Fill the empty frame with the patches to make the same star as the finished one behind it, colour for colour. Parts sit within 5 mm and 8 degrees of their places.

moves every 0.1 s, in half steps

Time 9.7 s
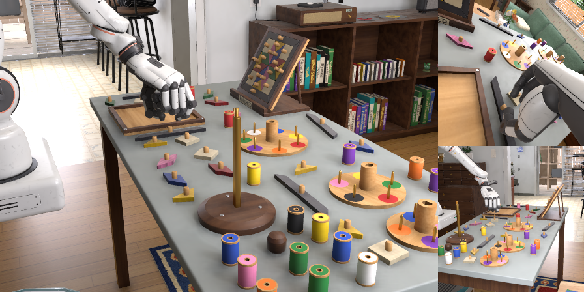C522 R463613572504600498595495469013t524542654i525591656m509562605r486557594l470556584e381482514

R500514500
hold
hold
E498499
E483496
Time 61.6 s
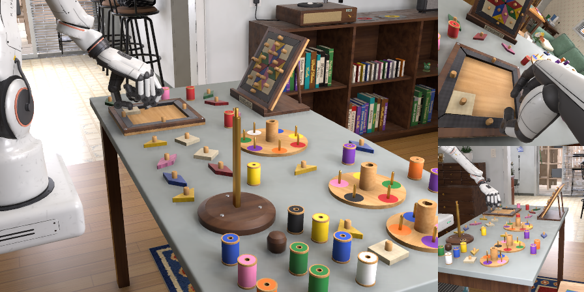C522 R439611592505600501600495498013t524542654i524591657m509562605r486557592l470555583e394486505

R538500397498510499500
R540500396498510499500m500500501l500500501
R540500396498510499500
R539498399498508499500
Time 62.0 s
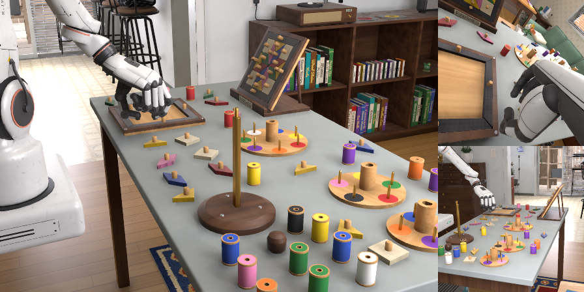C522 R447611570504600500600496491013t524542654i524591657m509561605r486557593l470555585e394482489

R534500412498506499500
R527504429498506499500
R517512453
R508516475499504497500
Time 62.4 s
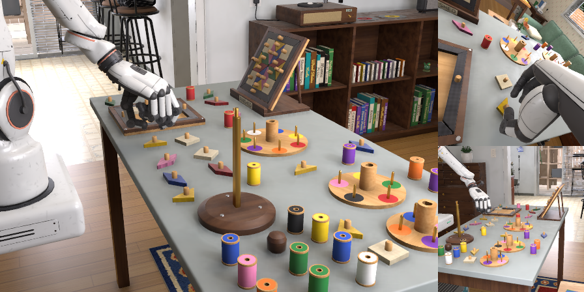C522 R453612555504600500599496488013t524542654i524591657m509561605r486557593l470555585e392481480

R504510491
hold
hold
hold
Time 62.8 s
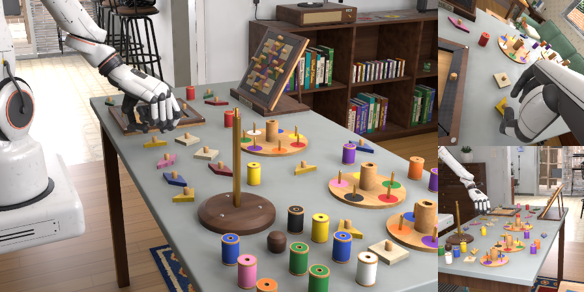C522 R454614554505600500599495487013t524542654i524591657m509561605r486557593l470555585e392481481

R500510500t500505501i501495500
R500520500
R501524498i501495500
R501520498t500503500i500495500
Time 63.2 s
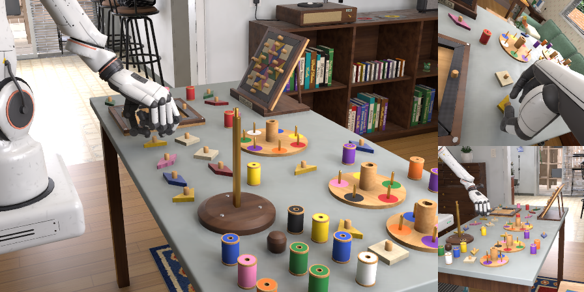C522 R454617554505600500599495486007t524546655i525587657m509561605r486557593l470555585e393482484

R501514498i500495500
R501508498t500502500i500494500
R501504498t500503500i501494500
Rt500504500i501494500
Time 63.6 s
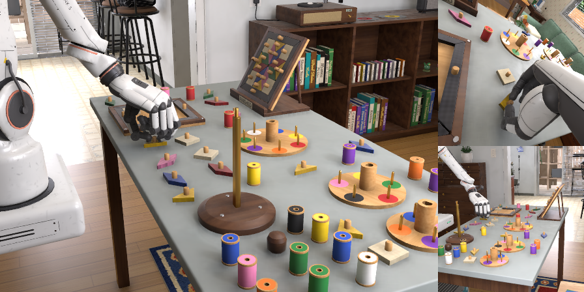C522 R454620554505600500599495486001t524549655i526581657m509561605r486557593l470555585e394482486

Ri501494500
Rt500500499i500498499
Rt500502497i500497497m500500498r500500499l501500498
Rt501505497i501495496m500499495r500500496l501501496
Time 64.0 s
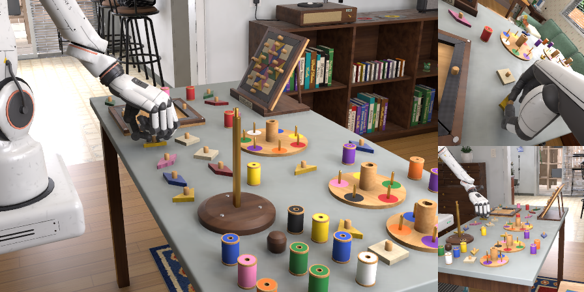C522 R454620554505600500599495486000t524549654i526579657m509561604r486557593l470555584e394482486

Rt501506497
Rt501506498i501495498m500500495r500500496l501501496
R500490500m500500495r500500496l501501496
R499474502r500500496
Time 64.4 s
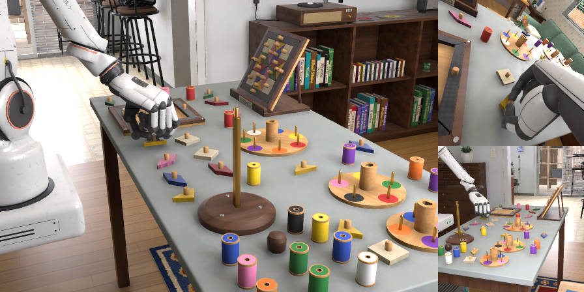C522 R454619554505600500599495487000t525550654i527578656m509561598r486557587l470557578e394482486

R501458513500498500500m500500496r500501496l500501497
R501448535m500500496r500501496l500501497
R502454559499496502500
R501470576499496502500m500500496r499501496l500501497
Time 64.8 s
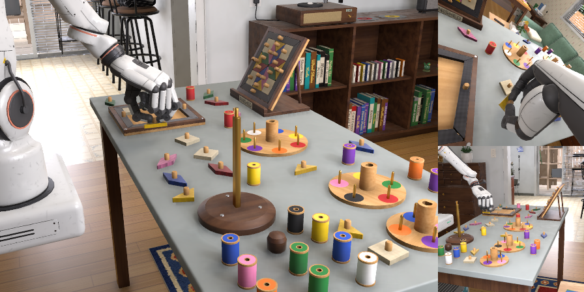C522 R454609563505600500599495489000t525550654i526578656m509561593r486558583l470558575e393481484

R501486587500494500500
R501496593500494500500m500501497r499501497l500501498
R502500591500494500500
R501500587m500502499r500502499l500501499
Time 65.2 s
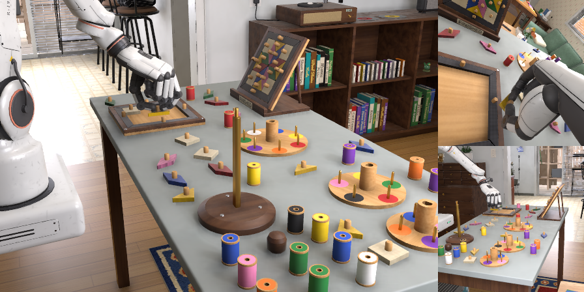C522 R454608583505600498600495493000t525550654i526578656m509562590r486559580l469559573e396484498

R502502570503496499500
R502510548
R500518526
R501520509504498502500
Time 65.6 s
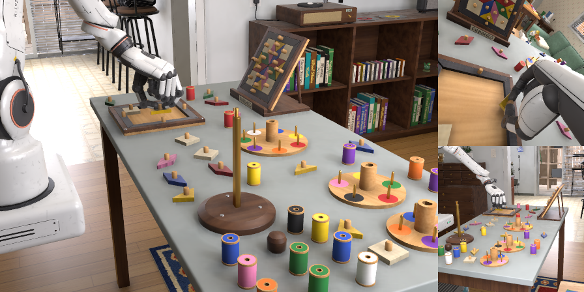C522 R454611593505600499600495494000t525550654i526578656m509563590r486560580l469560572e398488508

R501516498
hold
hold
hold
R499500497
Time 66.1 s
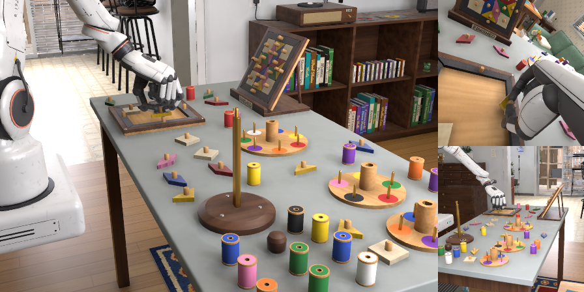C522 R454613593504600500600496495000t525550654i526578656m509563590r486560580l469560572e399488509

R498504499501502498500
R498508499
R499510497
R501510498
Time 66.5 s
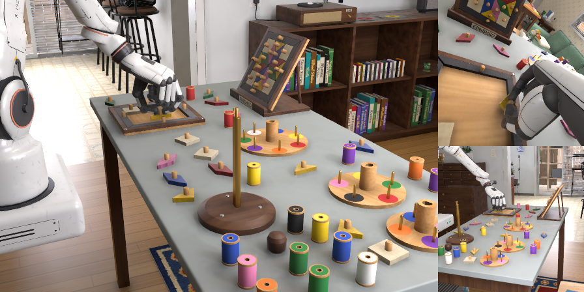C522 R454615593505600500600495494000t525550654i526578656m509563590r486560580l469560572e399488510

R501510498
R501508498
R500508496
R502506496
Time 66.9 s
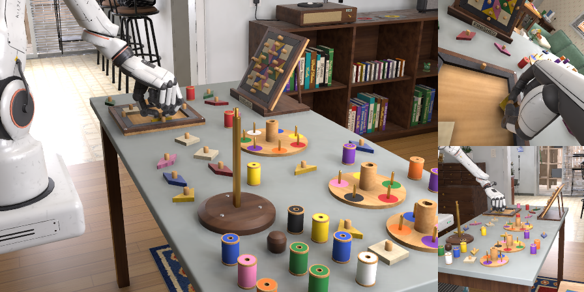C522 R454617593505600500600495494000t525550654i526578656m509563590r486560580l469560572e399489511

R501506498
R501504498
hold
R499500497
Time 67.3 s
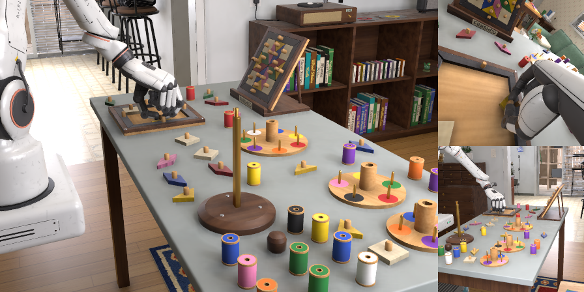C522 R454618593505600500600495494000t525550654i526578656m509563590r486560580l469560572e399489512

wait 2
Rt500503499i500497499
R501496498t499500500i500499500
Rt500499500i500501500
Rt500498500i500502500
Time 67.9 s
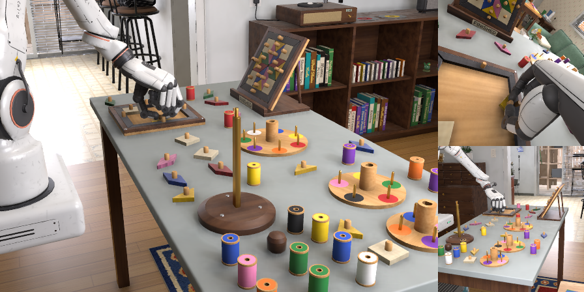C522 R454618593505600500600495494001t524549655i526579657m509563590r486560580l469560572e399489512

Rt501498499i500503499
R498494499t501497500i500503500
R499478497t500492500i499510500m500499506r500500504l501497503
R502460494t500494500m500499508r500498505l500498504
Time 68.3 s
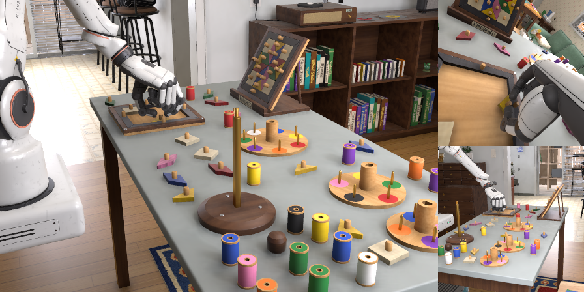C522 R454615593505600500600495494010t525543654i526586657m509562593r486560582l469558574e399489511

R516436483500494500500t500497500m500500509r500496506l501497508
R533424468500490500500m500500509r500498508l500499505
R549436449499484502500i499501500m500500507r500500506
R560458432499478502500m500499505r500500506l500500502
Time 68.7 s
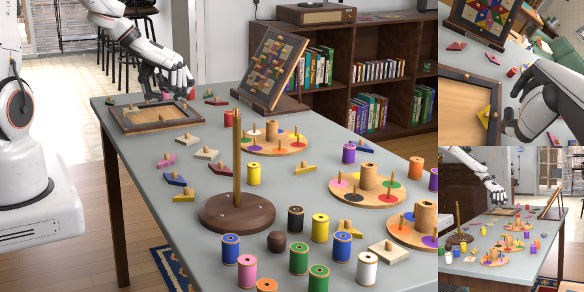C522 R462602585504600501600496503013t525542654i525591657m509562604r486558590l469557580e398484497

R565480421500476500500l501500502
R566492412501474498500r500500503l501500502
R561498408501474498500l501500502
R556498406501474498500m500501501r500500501l500500502
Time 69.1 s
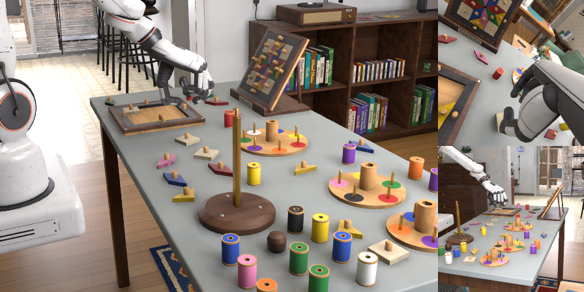C522 R476600566504600502597496523013t525542654i524591657m509561605r486558594l470556583e394481482

R547500407501474498500
R538500412499476497500l500499502
R528498427499480497500
R517498447498486499500
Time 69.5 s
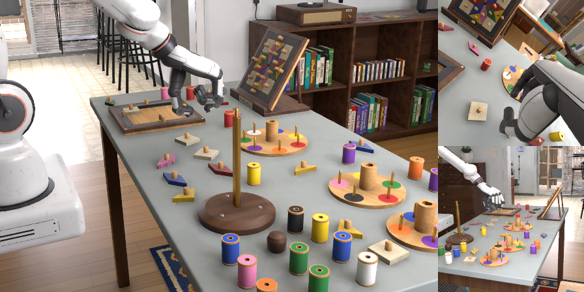C522 R484600549505600503592495540013t525542654i524591657m509562605r486557594l469555585e388481473

R512498460498490499500
R511498461498490499500
R511498461500490500500
R509500463500490500500
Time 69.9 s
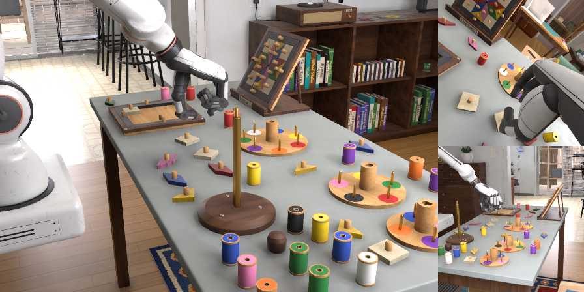C522 R487600541504600503588495547013t525542654i524591657m509562605r486557594l469555585e385481471

R509500463500490500500
R506498464500492500500
R506498464500492500500
R504500463498490499500
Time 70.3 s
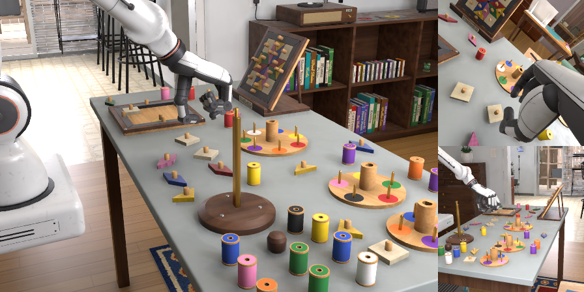C522 R488600535504600503586494551013t525542654i524591657m509562605r486557594l469555585e382481471

R504500463498490499500
R505500465500490500500
R504500458500488500500
R502500447500486500500
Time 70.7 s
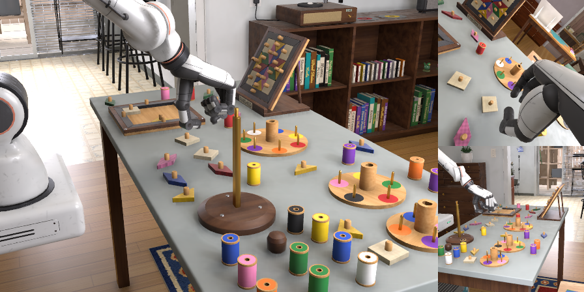C522 R489600525504600503581494559013t525542654i524591657m509562605r486557594l469555585e380482472

R501500440500484500500
R500500437498482499500
R496500420497478501500
R491500401497474501500
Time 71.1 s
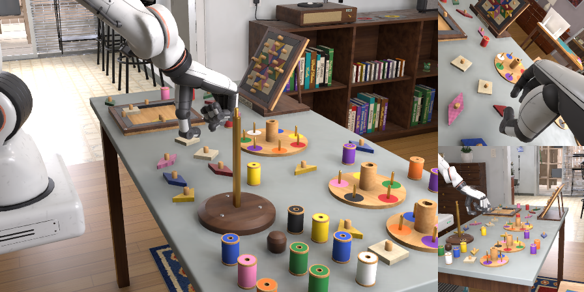C522 R489599509504600504571494570013t525542654i524591657m509562605r486557594l469555585e379482474

R484502392499474502500
R477504391499472502500
R474518399497474503500
R472534409497478503500
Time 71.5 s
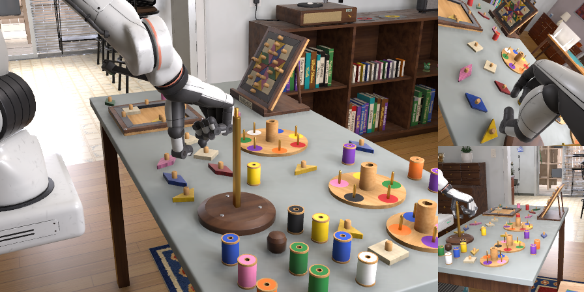C522 R484602487505600505556493582013t525542654i524591657m509562605r486557594l469555585e383481477

R476552432497482503500
R482558454496488505500
R488550476496494505500
R496534490
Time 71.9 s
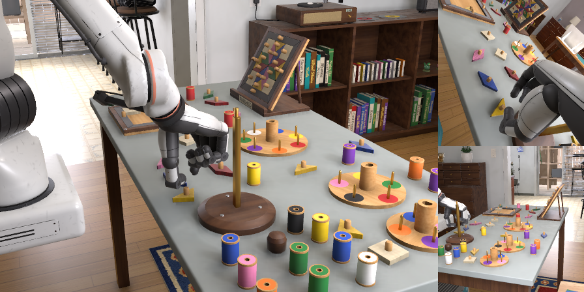C522 R481612478503600505550494586013t525542654i524591657m509562605r486557594l469555585e395481473

R497518497497498501500
hold
hold
hold
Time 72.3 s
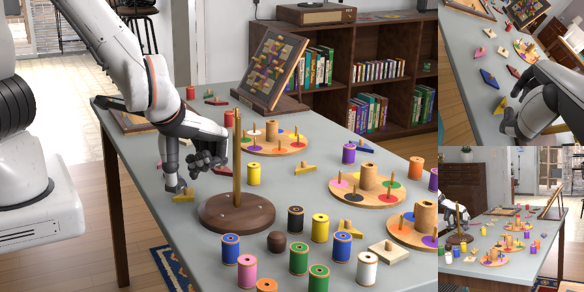C522 R481614478503600504550495587013t525542654i524591657m509562605r486557594l469555585e397481473

hold
hold
R499500502
hold
hold
R500500500
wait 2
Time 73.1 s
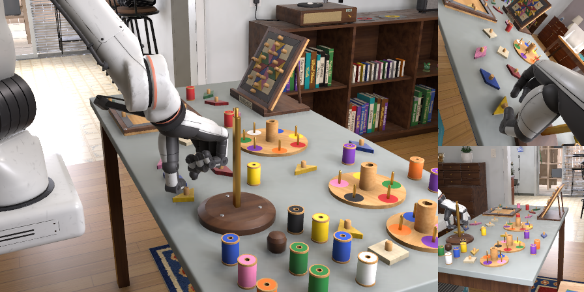C522 R481614478503600504550495587013t525542654i524591657m509562605r486557594l469555585e397481473

R497510501t500505501i501495500
R497520501
R497522501i501495500
R497520501t499503500i500495500
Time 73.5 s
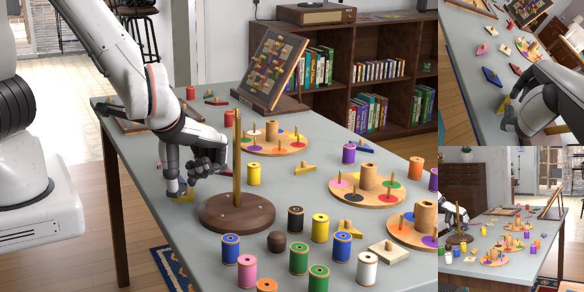C522 R480618479503600504550495587006t525547655i525587657m509562606r486557594l469555585e399482471

R500516500i500495500
R500510500t499502500i500495500
Rt500503500i501494500
Rt501504500i501494500
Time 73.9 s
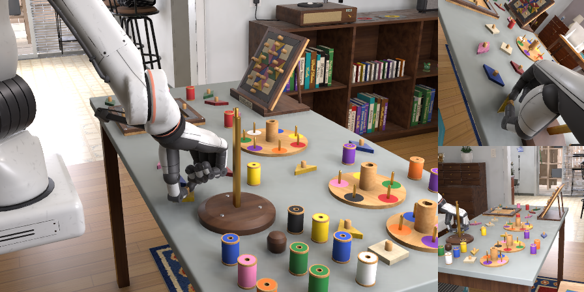C522 R480620479503600504550495587000t524550655i526581657m509562606r486557594l469555585e401482471

R500500500t501504500i501494500
Rt500501499i500498499
Rt500503497i500497497m500500497r500500498l501500498
Rt501505496i501495496m500499495r500500496l501501496
R500496500t501506497r500500496
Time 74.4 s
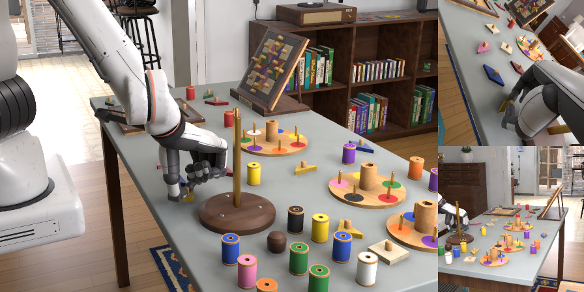C522 R480620479503600504550495587000t524550654i526579656m509562602r486557591l470556582e401482471

R499478502t501506498i501494498m500500495r500500496l501501496
R497458507m500500495r500500496l501501496
R490446524500494500500r500500496
R482448544500488500500m500500496r500501496l500501497
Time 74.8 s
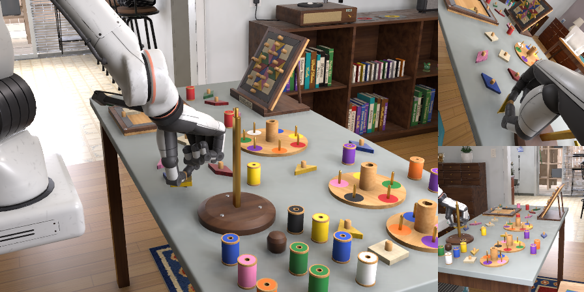C522 R479611482503600504547495588000t524550654i526578657m509561597r486557587l470557578e394481474

R474468569500482500500m500500496r499501496l500501497
R466486588500478500500
R462498599501474503500m500500496r499501496l500501497
R460500603502474501500
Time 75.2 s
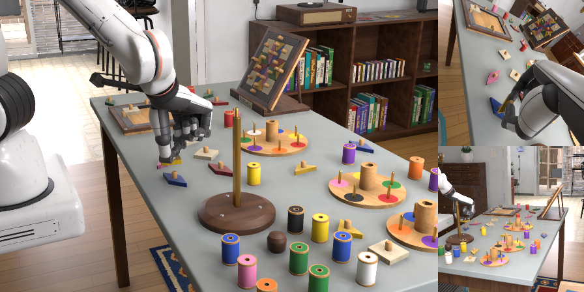C522 R472608501502600503532496595000t524550654i526578657m509562592r486558582l469559574e385481476

R461502605502474501500m500501497l500501498
R459500606504472502500m500502498r500502498
R459500606504472500500
R460500604504474500500
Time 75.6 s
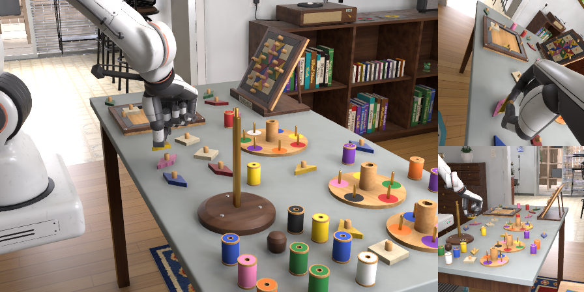C522 R463608524502600503512497599000t524550654i526578657m509564589r486560580l469559573e383481474

R460500604504474502500
R461498605506474502500
R459500606506472500500r500502499
R460500603504474500500
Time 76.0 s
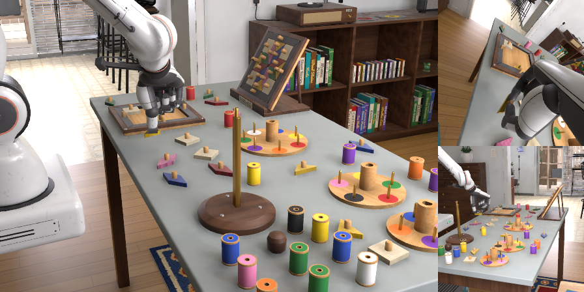C522 R455608545501600503494497600000t524550654i526578657m509564589r486560580l469559573e389481474

R460500604504474502500
R460500604506474502500
R460500604506474502500
R461498605504472502500
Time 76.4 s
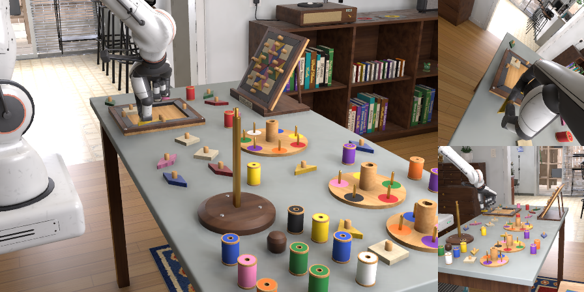C522 R445608570499600503472497596000t524550654i526578657m509564589r486562579l469559573e398482482

R461498605504472502500
R460500604506474502500
R460500603506476502500
R464500600504476500500
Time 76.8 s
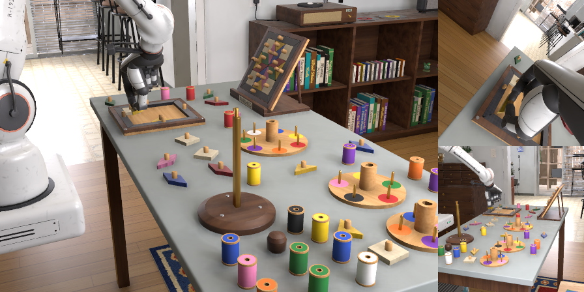C522 R437608593498600503454497589000t524550654i526578657m509564589r486562579l469559573e406485495

R469506582504478500500
R475514561504484502500
R487520536504492502500
R494522515504496502500
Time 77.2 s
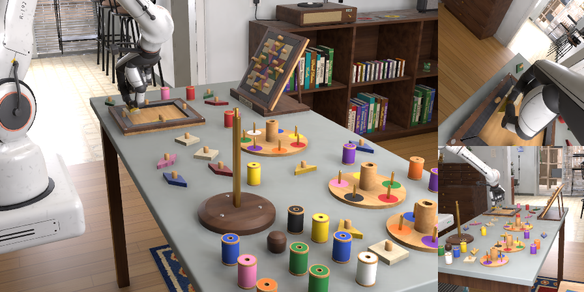C522 R432612605498600503445496583000t524550654i526578657m509564589r486562579l469559573e410489506

R498514504
hold
R501500498
hold
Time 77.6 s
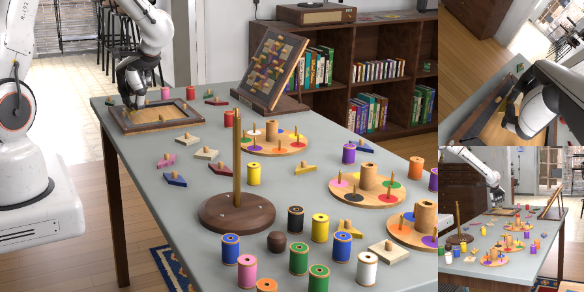C522 R432613605498600504445495583000t524550654i526578657m509564589r486562579l469559573e411490507

hold
R499502497502502501500
R500508496
R502510496
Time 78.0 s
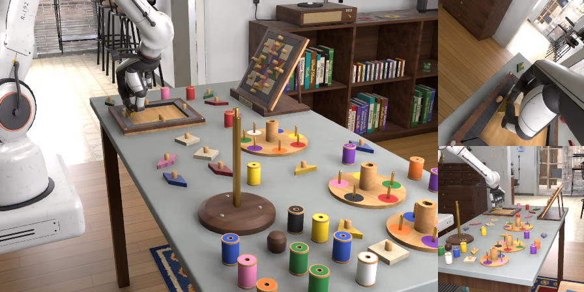C522 R432614605497600505445494584000t524550654i526578657m509564589r486562579l469559573e411490507

R501508498
R499508497
R499508497
R496508498
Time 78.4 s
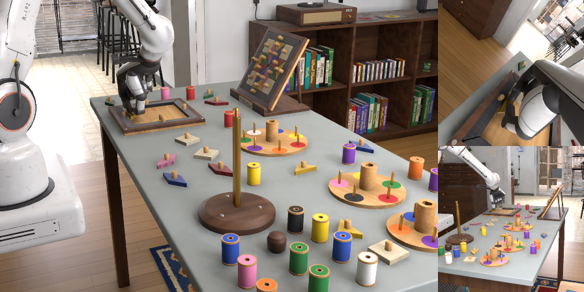C522 R432617605497600505445494584000t524550654i526578657m509564589r486562579l469559573e412490508

R494506498
R495506496
R499506497
hold
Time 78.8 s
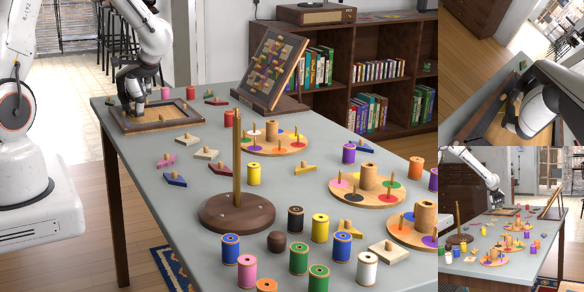C522 R432618605497600505445494584000t524550654i526578657m509564589r486562579l469559573e412491509

hold
R499500497
hold
Rt500504499i501496498
Rt500501499i500498499
R499498497t500499500i500501500
Rt500499500
